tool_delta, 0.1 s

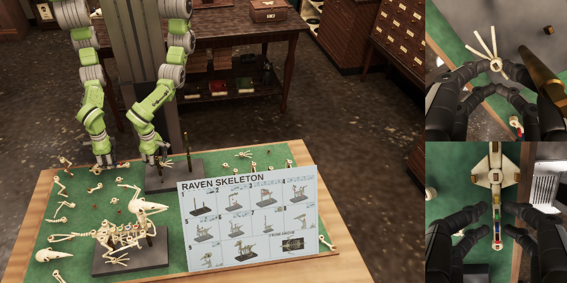R -461 928 873, 1 100 1, -13 -1 99, 19, tips 18 -18 146, 18 17 146, -18 17 146, -18 -17 146. L -260 910 858, 7 100 6, -46 9 -89, 11, tips 18 13 147, 18 -14 147, -18 -6 145, -18 6 145. Base. Camera 979, -3 69 73, 100 4 0

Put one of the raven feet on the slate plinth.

R500500500500500500501i500500500m500500500r500500500 L500501505500500500489t500489496i500516493m500511495r500489495 B500500500
